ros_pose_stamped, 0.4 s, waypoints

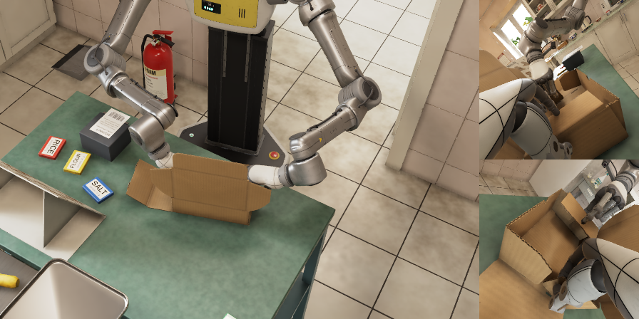R 681 31 855, 23 -3 -97, -6 100 -4, 0, tips 19 45 123, 19 58 123, 7 49 66, -11 47 60. L 642 237 894, 3 -31 -95, -9 95 -32, 30, tips 14 -22 134, 16 -89 135, 7 -47 74, -11 -45 66. Base. Camera 1778 467 2362, -64 -15 -75, -28 96 5
right_pose: {position: {x: 0.6807, y: 0.0315, z: 0.8547}, orientation: {x: -0.032, y: 0.993, z: -0.017, w: 0.113}}
right_gripper: {position: 0.0000}
right_thumb: {thumb_x: 0.0186, thumb_y: 0.0446, thumb_z: 0.1225}
right_index: {index_x: 0.0193, index_y: 0.0583, index_z: 0.1235}
right_middle: {middle_x: 0.0069, middle_y: 0.0494, middle_z: 0.0658}
right_ring: {ring_x: -0.0108, ring_y: 0.0471, ring_z: 0.0602}
left_pose: {position: {x: 0.6422, y: 0.2375, z: 0.8943}, orientation: {x: -0.045, y: 0.986, z: -0.159, w: 0.008}}
left_gripper: {position: 0.0304}
left_thumb: {thumb_x: 0.0138, thumb_y: -0.0215, thumb_z: 0.1335}
left_index: {index_x: 0.0155, index_y: -0.0890, index_z: 0.1350}
left_middle: {middle_x: 0.0070, middle_y: -0.0472, middle_z: 0.0742}
left_ring: {ring_x: -0.0107, ring_y: -0.0445, ring_z: 0.0658}
base: {forward: 0.0000, left: 0.0000, turn_left: 0.000}

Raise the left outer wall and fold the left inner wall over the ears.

right_pose: {position: {x: 0.6765, y: 0.0335, z: 0.8469}, orientation: {x: -0.036, y: 0.994, z: -0.012, w: 0.106}}
right_thumb: {thumb_x: 0.0216, thumb_y: 0.0675, thumb_z: 0.1104}
right_index: {index_x: 0.0232, index_y: 0.0401, index_z: 0.1111}
right_middle: {middle_x: 0.0069, middle_y: 0.0480, middle_z: 0.0680}
right_ring: {ring_x: -0.0108, ring_y: 0.0472, ring_z: 0.0602}
left_pose: {position: {x: 0.6384, y: 0.2433, z: 0.8676}, orientation: {x: -0.052, y: 0.995, z: -0.080, w: 0.007}}
left_gripper: {position: 0.0126}
left_thumb: {thumb_x: 0.0141, thumb_y: -0.0321, thumb_z: 0.1326}
left_index: {index_x: 0.0174, index_y: -0.0721, index_z: 0.1339}
left_middle: {middle_x: 0.0070, middle_y: -0.0472, middle_z: 0.0732}
left_ring: {ring_x: -0.0107, ring_y: -0.0448, ring_z: 0.0665}
base: {forward: 0.0000, left: 0.0001, turn_left: 0.000}
